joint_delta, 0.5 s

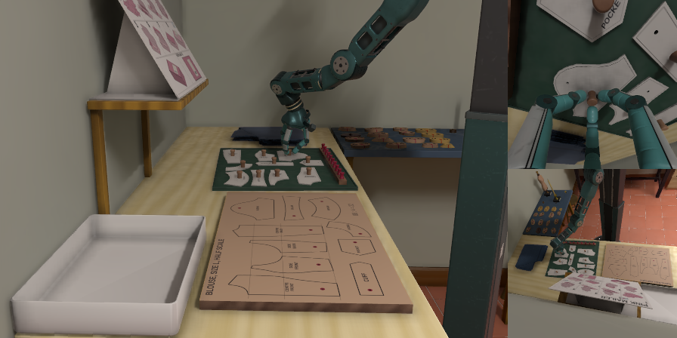R joints 9 35 46 -29 -97 -40, 551 -135 34, 23 -7 -97, 80 58 15, 22, tips 0 -20 152, 16 10 152, -17 10 152. Torso joints 766. Base. Camera -304 1450 455, 52 -81 -27, -84 -54 0

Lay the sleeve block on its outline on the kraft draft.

R500503484501512507478t500506500i493496500m506497500 B500500500
